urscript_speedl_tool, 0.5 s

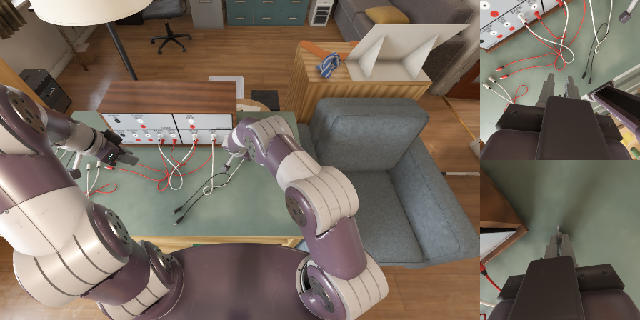R 21 767 537, 19 91 37, 89 0 -45, 11. L -338 548 377, 25 92 29, 76 0 -65, 24. Base. Head 0 55. Camera 784, 0 83 56, 100 0 0

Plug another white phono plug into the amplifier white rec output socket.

speedl(in_tool([0.032, 0.007, -0.132, 0.08, 0.00, -0.15]), a=5) # right
rq_move(254) # right
speedl(in_tool([0.000, 0.000, 0.000, 0.00, 0.00, 0.00]), a=5) # left
rq_move(191) # left
set_base([0.000, 0.000, 0.000])
set_head([0.00, 0.00])
